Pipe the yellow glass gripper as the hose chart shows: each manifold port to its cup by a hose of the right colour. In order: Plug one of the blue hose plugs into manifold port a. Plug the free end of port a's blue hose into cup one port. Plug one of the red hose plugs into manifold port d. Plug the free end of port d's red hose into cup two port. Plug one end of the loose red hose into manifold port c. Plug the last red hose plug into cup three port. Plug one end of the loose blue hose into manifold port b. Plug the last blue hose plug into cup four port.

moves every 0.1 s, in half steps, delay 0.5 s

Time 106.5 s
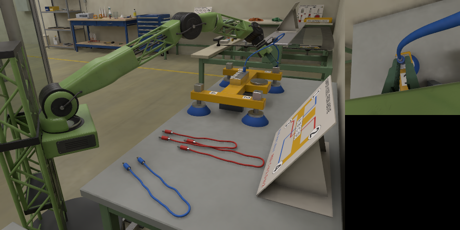C523 R651597628557576468453497412014e515531592

R495494503
R487482506
R474466515
R467458519
R465458518499500502500
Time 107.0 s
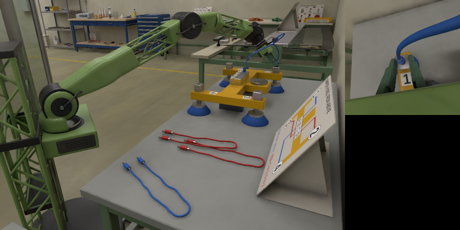C523 R651596628557576468453497412028e515530591

R465468512500498506500
R452478499500496513500
R433478486499494521522
R416480479500490527500
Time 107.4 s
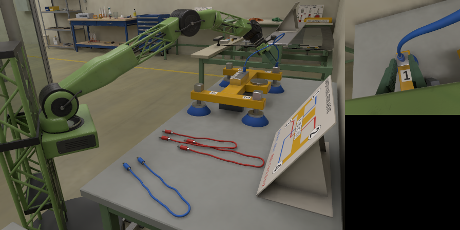C523 R648593629557575468454497411028e513526592

R406484473500488534500
R398484471500488534500
R395486472501488534500
R394486471503488535500
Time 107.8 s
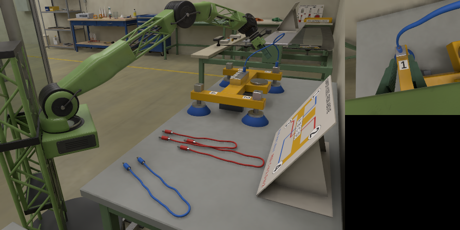C523 R639585631554578468455495411028e507515592

R394484470504488533500
R393484473505488531500
R397484475505488529500
R408486478506490527500
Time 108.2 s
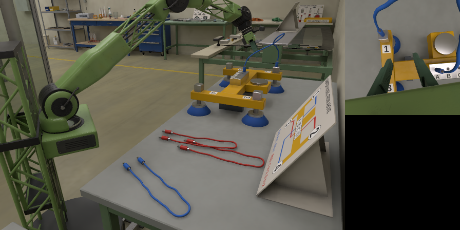C523 R615581625536589472467485407050e496493584

R422488481505492523500
R447492487505494516500
R469494492503498509500
R487500496
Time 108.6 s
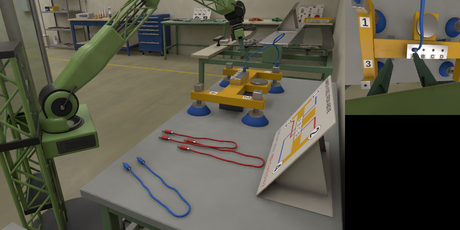C523 R595578620520595477479481404050e488481578

hold
R500500500
hold
hold
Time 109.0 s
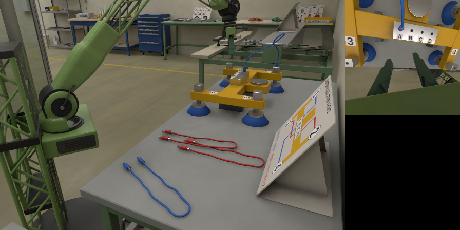C523 R577575615505598482488483402050e480471572

hold
R500502500
R501502503
hold
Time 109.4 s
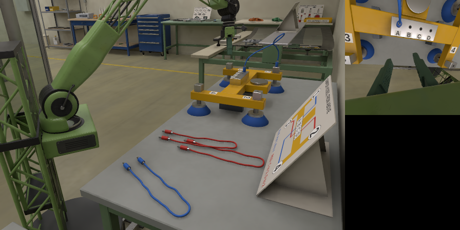C523 R576575615504598482488483402050e480471572

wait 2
B497497497
B488490489
B476481479
B466473469
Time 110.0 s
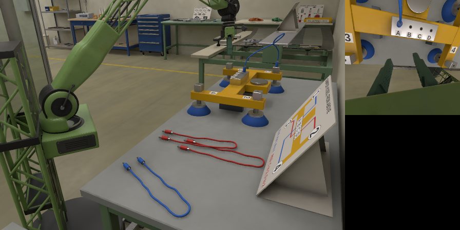C523 R576575615504598482488483402050e481471572

B460467463
B460464462
B464465465
B471471471
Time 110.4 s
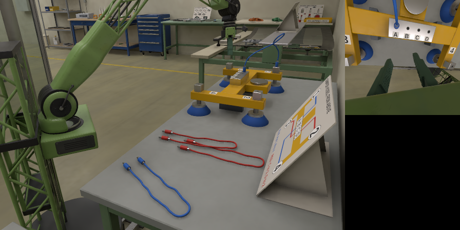C523 R577576610504598482487483402050e480471568

B481481480
B493492491
hold
hold
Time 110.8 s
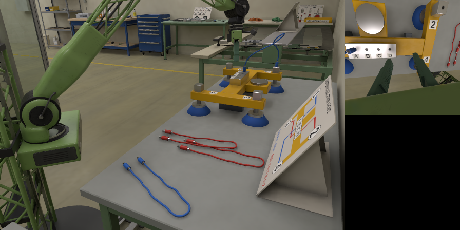C523 R576575568502598482476483404050e476471537

hold
hold
hold
hold
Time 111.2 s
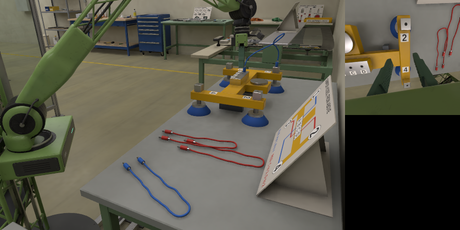C523 R574575541501598482470483406050e472471517

R494506494501500503500
R486514485500500506500
R473526472503500511500
R460538462503500516500
R447546449504500520500
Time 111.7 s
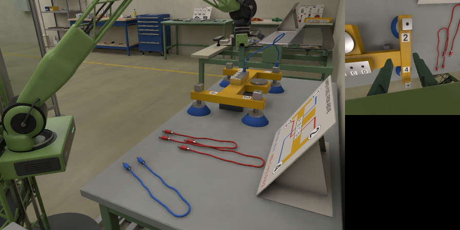C523 R575575543501598482470483406050e473471518

R436550445507502523500
R430550443509502524500
R425548446509502524500
R423548447508502526500
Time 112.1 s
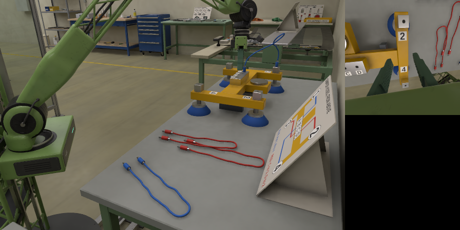C523 R571579539496598483471482406050e473471516

R422544449510502527500
R419542452513504525500
R416540454513504523500
R413536457513504523500
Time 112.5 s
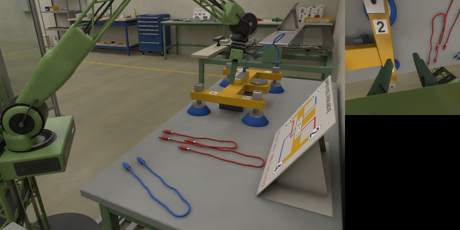C523 R556591526478597488474483405050e474469507

R412534461515506524500
R411534463515506524500
R411534464515506524500
R409534470516508522500
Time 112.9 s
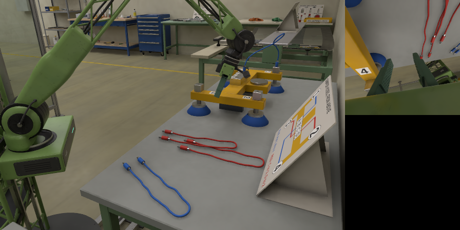C523 R538601515460592497475486404050e476469499

R412536473517508520500
R427540480513508517500
R444540486510506514500
R467534491
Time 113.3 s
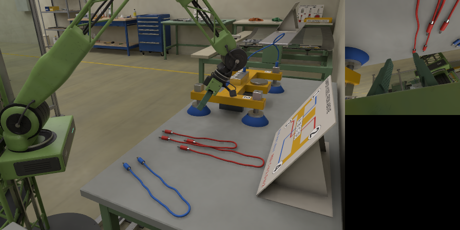C523 R518609506445583509473492404050e478470490

R487524496503502503500
R496512501
R500504500500500500500
hold
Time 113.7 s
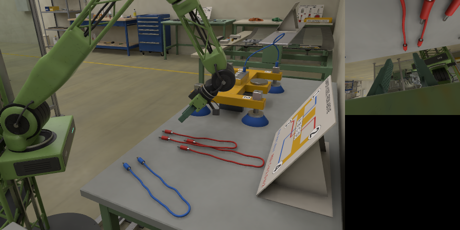C523 R500618501435573521467499405050e482473483

hold
R497502501500502500480
R491506503
R483512507501506503500
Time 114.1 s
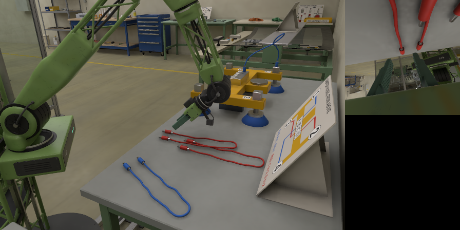C523 R497622500433570524466500406050e484476482

R475516511501510503500
R471524512501510503500
R468528513501510503500
R475530511499508502500
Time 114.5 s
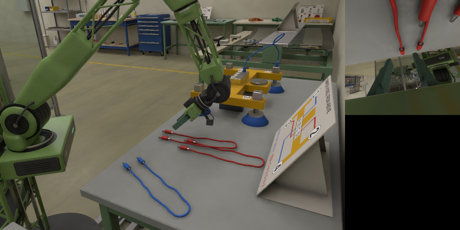C523 R497622500434571524466500406048e484475482

R480526508500506500500
R488520504
R493512502
R497506501
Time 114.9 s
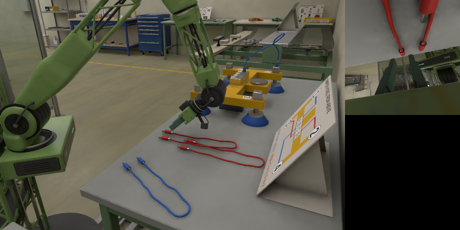C523 R491627502434569529460500409030e486478482

hold
hold
R500500500500500500494
hold
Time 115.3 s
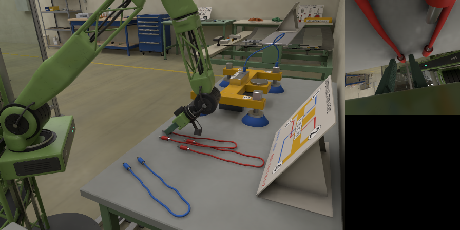C523 R487632504435569532456500410030e488480482

hold
hold
R500500500500500500476
hold
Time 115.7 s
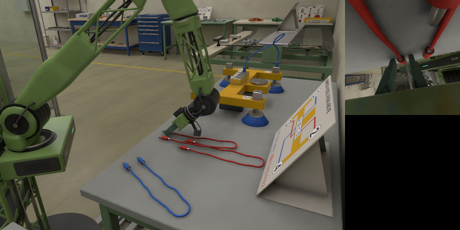C523 R487632504435569532456500410028e488480482

hold
hold
hold
hold
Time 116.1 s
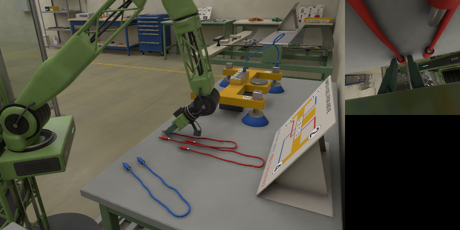C523 R487632504435569532456500410022e488480482

R500488500
R502474501
R508454502499498496500
R515436507498498493500
R522420516496496488500
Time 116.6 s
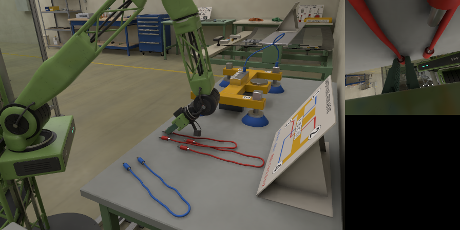C523 R487632504435569532456500410014e488480482

R535414522494494481500
R543414531492492474500
R547418536491492470500
R551426542492492468500
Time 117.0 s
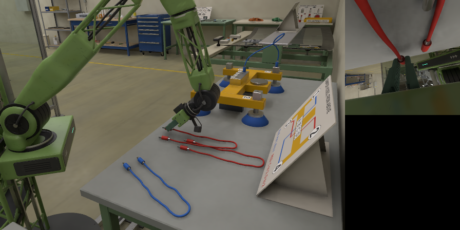C523 R488627504436570531457500410014e484476482

R553430543492492468500
R555438545490492467500
R555446545488492467500
R555456545486492466500
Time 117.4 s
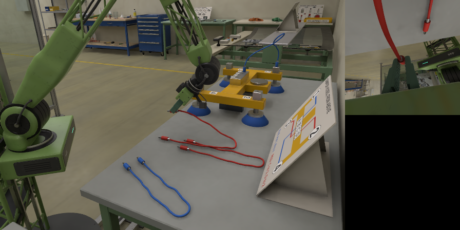C523 R496606510447581524462502408014e463457489

R557464544486492466500
R560472549488492467500
R565478553488494467500
R565486557488494467500
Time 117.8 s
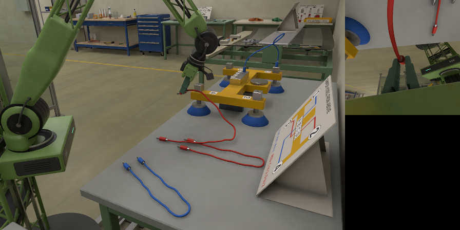C523 R508591520468593514469504405014e448448496

R567492564488492465500
R569494573490490465500
R569492579495490465500
R569492584497490465500
